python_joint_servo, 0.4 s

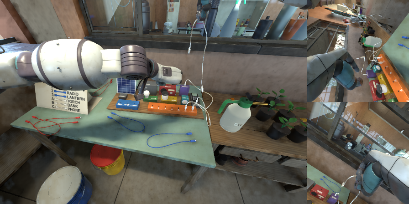R joints 138 37 -79 92 60 -80 56, 876 -109 527, 29 -1 -96, 96 0 29, 0, tips 24 46 133, 29 63 135, 9 56 79. L joints 122 48 -89 126 45 -46 3, 711 1 285, 72 1 -70, -14 98 -12, 11, tips 22 -36 153, 24 -81 155, 9 -54 92. Torso joints 398. Base. Camera 232 11 576, 74 10 -66, 14 -99 0
right.servo_j([2.401, 0.638, -1.385, 1.613, 1.051, -1.393, 0.970])
right.gripper.move(0.000)
right.move_thumb(0.024, 0.046, 0.133)
right.move_index(0.029, 0.063, 0.135)
right.move_middle(0.009, 0.056, 0.079)
left.servo_j([2.135, 0.833, -1.559, 2.205, 0.794, -0.809, 0.047])
left.gripper.move(0.011)
left.move_thumb(0.022, -0.036, 0.153)
left.move_index(0.024, -0.081, 0.155)
left.move_middle(0.009, -0.054, 0.092)
torso.move(0.398)
base.move(0.000, 0.000, 0.000)

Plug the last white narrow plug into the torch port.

right.servo_j([2.386, 0.632, -1.392, 1.579, 1.035, -1.360, 0.953])
right.move_thumb(0.025, 0.050, 0.131)
right.move_index(0.029, 0.061, 0.133)
left.servo_j([2.088, 0.587, -1.554, 2.023, 0.659, -0.908, 0.163])
left.move_index(0.023, -0.081, 0.155)
left.move_middle(0.009, -0.054, 0.093)
